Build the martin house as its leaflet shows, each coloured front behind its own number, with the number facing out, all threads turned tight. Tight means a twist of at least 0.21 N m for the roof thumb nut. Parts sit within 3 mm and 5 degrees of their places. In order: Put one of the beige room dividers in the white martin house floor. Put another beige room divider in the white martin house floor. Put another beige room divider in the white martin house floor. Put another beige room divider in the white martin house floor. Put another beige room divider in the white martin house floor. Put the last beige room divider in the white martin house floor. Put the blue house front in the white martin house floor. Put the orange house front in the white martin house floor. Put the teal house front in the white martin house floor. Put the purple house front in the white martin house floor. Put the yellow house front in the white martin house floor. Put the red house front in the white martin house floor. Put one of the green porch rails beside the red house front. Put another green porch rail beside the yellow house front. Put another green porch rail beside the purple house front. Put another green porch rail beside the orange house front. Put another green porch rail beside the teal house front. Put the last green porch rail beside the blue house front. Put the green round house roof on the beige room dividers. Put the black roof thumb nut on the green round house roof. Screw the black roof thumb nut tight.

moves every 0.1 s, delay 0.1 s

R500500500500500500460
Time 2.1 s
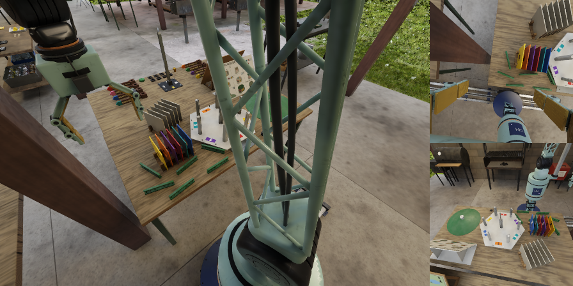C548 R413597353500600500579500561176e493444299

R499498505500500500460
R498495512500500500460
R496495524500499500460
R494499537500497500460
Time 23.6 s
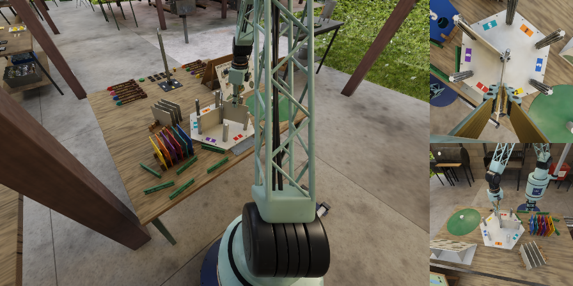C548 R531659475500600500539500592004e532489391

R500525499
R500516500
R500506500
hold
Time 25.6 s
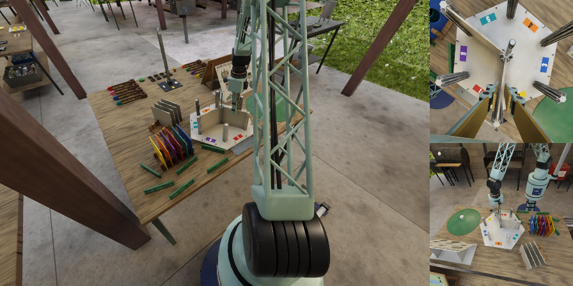C548 R531668475500600500539500592018e532495397

R500482499
R496470497
R490463494
R476465489
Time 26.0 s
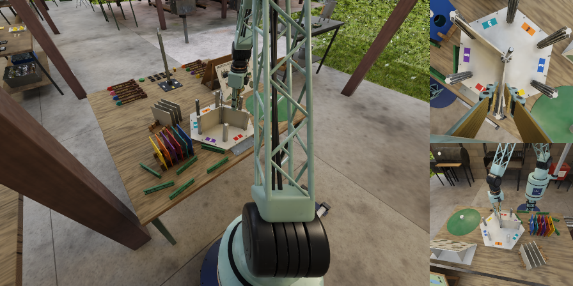C548 R530659474500600500539500592018e531491393

R463473486499501500500
R453484487
R448491489499501500500
R445497494
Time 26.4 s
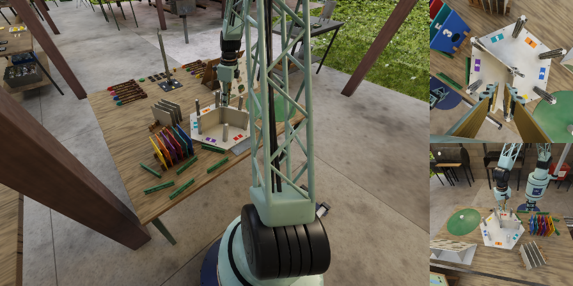C548 R513648469501600500540499592018e523482385

R445500497499502501500
R445503501
R445504502500502501500
R445505504
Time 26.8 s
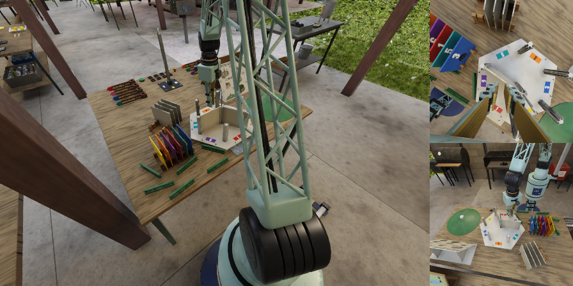C548 R489648468501600500542500591018e509483383

R446506506500501502500
R446507508500502502500
R446507509
R446507510500501502500
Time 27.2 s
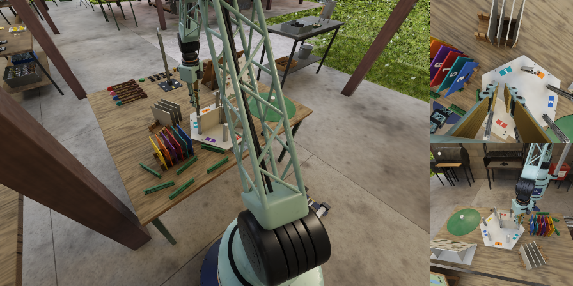C548 R465651470502600500545500589018e495489385

R447507510500502502500
R447508511
R446509512501501501500
R447509512501501501500
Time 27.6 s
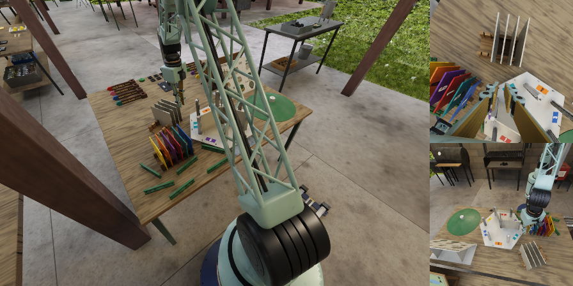C548 R441654475501600499547500588018e481498389

R447508511501501502500
R448509512502501502500
R451510512502501502500
R458510509501501502500
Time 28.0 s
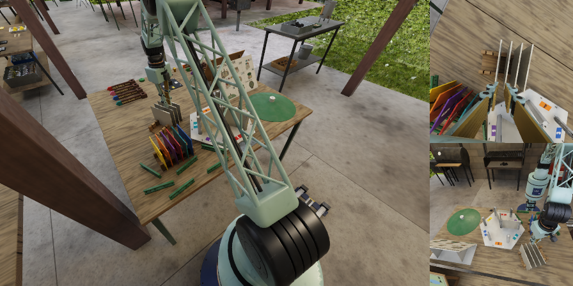C548 R418657480502600499548500588018e468510392

R467510507
R477508504
R487506503
R495503501
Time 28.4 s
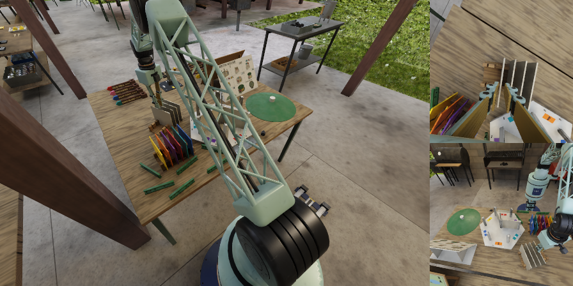C548 R405661482501600499549500587018e459521394

hold
R500500500
hold
hold
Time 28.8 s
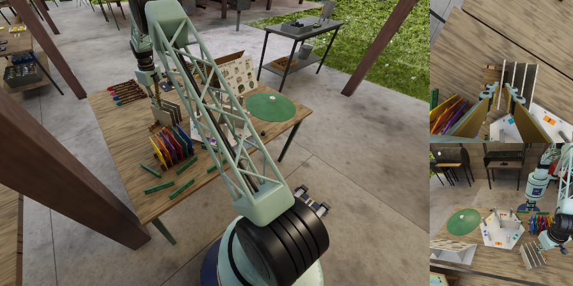C548 R404662483500600500549500587018e458521394

R500508500
R500517500
R500524500
R500524500501500500500
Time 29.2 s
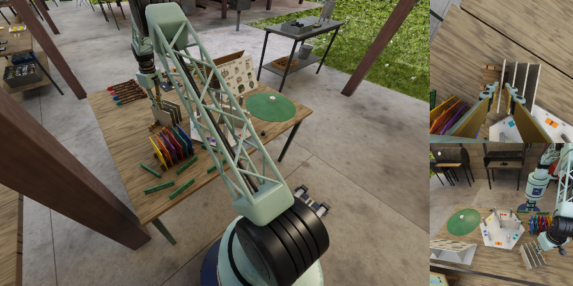C548 R404667482500600500549500587018e458523395

R500519500
R500512500
R500504500
hold
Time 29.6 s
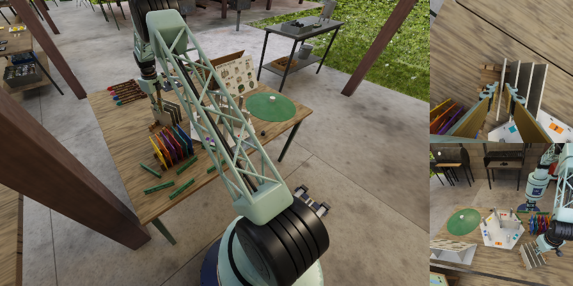C548 R404674483500600500549500587018e456527397

R500500500
R500499500500500500482
hold
hold
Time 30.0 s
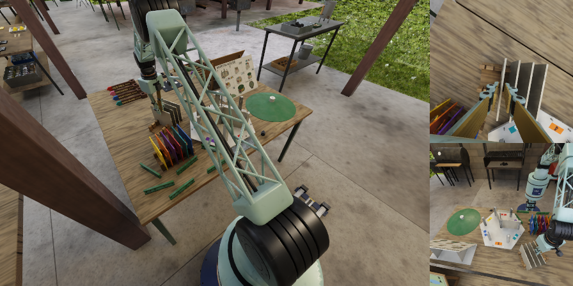C548 R404674483500600500549500587013e457527397

hold
hold
hold
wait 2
R500490500
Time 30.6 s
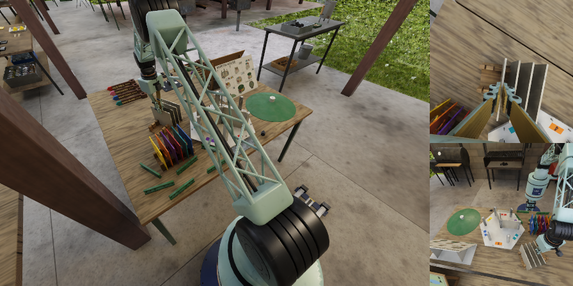C548 R404674482500600500549500587004e456527397

R500478500
R501464499
R503456498500499500500
R510452492499497500500
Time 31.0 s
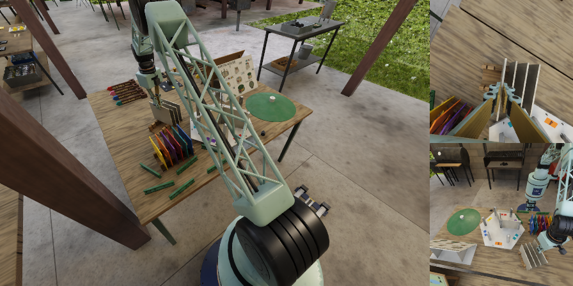C548 R404663482500600501549499587004e458522394

R519453485499495500500
R529460482499492500500
R537464483499491500500
R543471488498490499500
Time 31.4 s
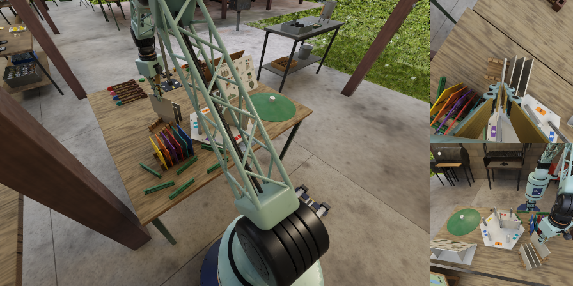C548 R414643476498600502540498592004e466504386

R547477492498489499500
R549482498498488499500
R550484502498487499500
R550487506499486499500
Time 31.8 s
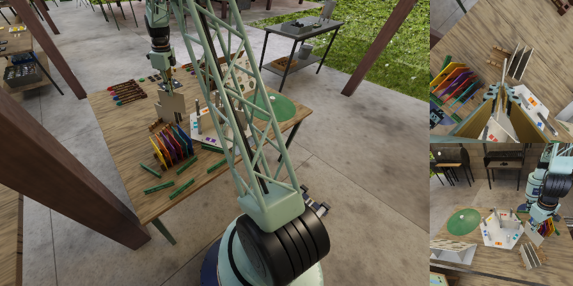C548 R434633474497600501524499597004e479491381

R549489509499486499500
R548491511500486499500
R547493514500486499500
R547492515500486499500
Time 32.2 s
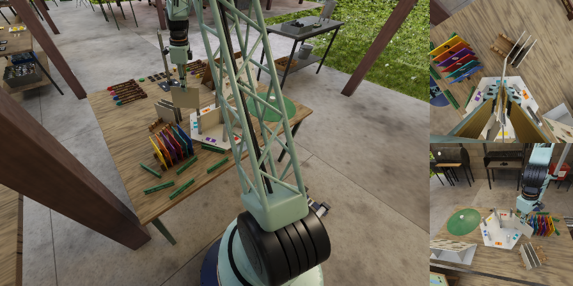C548 R455629478497600500502500600004e492485381

R547493517500486500500
R546494517500486500500
R546495518500486499500
R546496519500486499500
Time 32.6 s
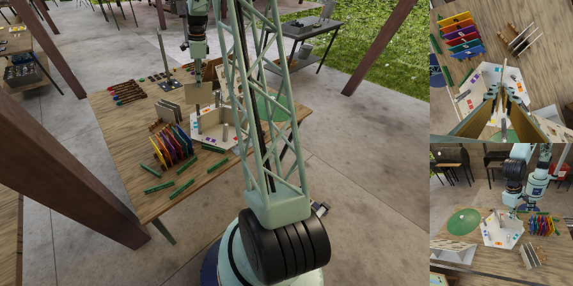C548 R476626485496600499480500598004e503485384

R545496520500487500500
R546496520500487500500
R547497520501487500500
R548497519501488499500
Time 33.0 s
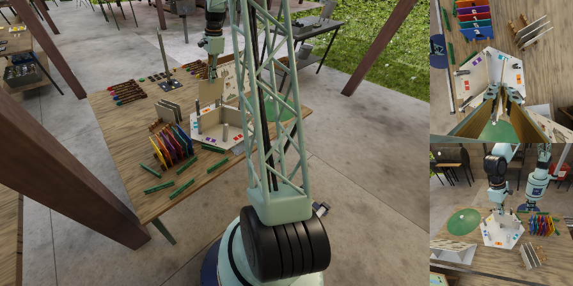C548 R496624494495600497459500591004e514488390

R548497518501488499500
R548498515501489499500
R548502511501491500500
R541506503500494500500
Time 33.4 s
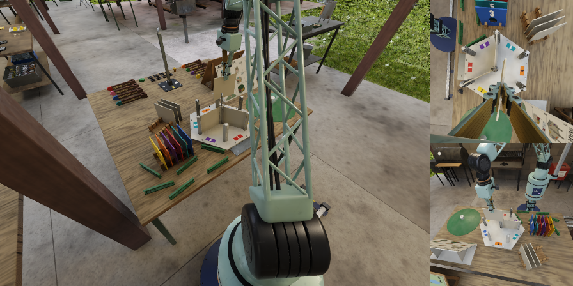C548 R518623501495600497444500583004e526492394

R531508497500496499500
R517508494
R508506494
R502504497
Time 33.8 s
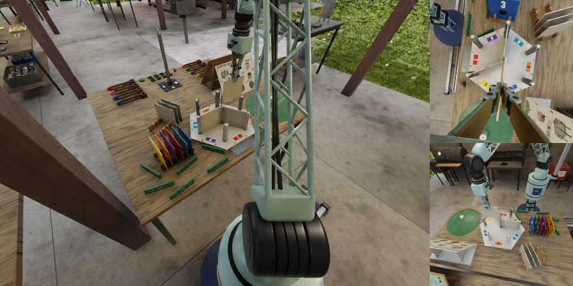C548 R529627500495600497440499580004e533493395

hold
R500500499
hold
hold
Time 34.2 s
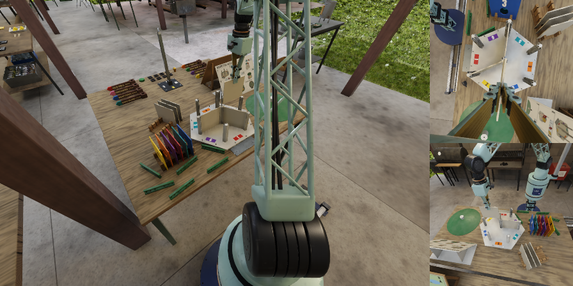C548 R530627499496600497440500580004e533493395

R500500500
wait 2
R500501501
R499503501501500500500
R499504501
